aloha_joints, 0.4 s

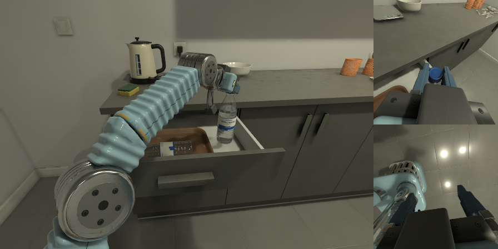R joints 74 -23 27 74 -3 111 -50, 230 -434 201, 0 0 -100, 0 -100 0, 94. L joints -41 44 11 41 -21 45 0, 611 -227 246, 64 -64 -42, -71 -70 0, 30. Torso joints 251. Camera 63 -12 421, 87 -10 -49, -11 -99 0
[-0.717, 0.772, 0.189, 0.709, -0.370, 0.787, -0.008, 0.32, 1.297, -0.402, 0.467, 1.295, -0.058, 1.945, -0.867, 1.00, 0.251]

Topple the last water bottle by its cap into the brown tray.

[-0.693, 0.745, 0.207, 0.749, -0.356, 0.755, -0.030, 0.26, 1.296, -0.403, 0.467, 1.296, -0.058, 1.945, -0.867, 1.00, 0.251]
